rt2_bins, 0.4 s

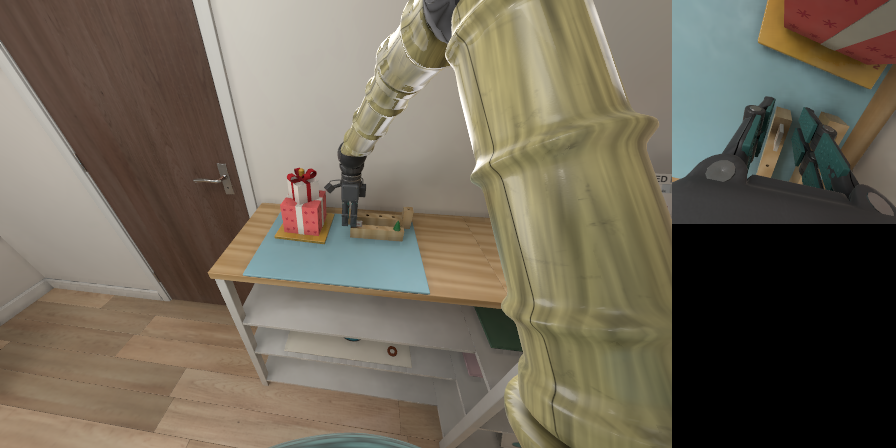R 802 -150 89, 1 0 -100, 97 -25 1, 35. Camera 137 -12 544, 81 -11 -58, -13 -99 0

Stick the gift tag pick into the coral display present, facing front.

0 129 128 122 128 128 128 176
